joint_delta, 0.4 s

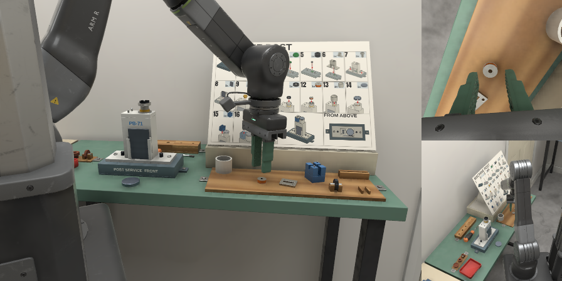R joints 82 36 93 0 51 9, 59 -464 53, 0 0 -100, 100 -3 0, 32. Torso joints 384. Camera -490 -96 303, 88 -39 -28, -40 -91 -1

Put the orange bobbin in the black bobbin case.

R502508500498490500499
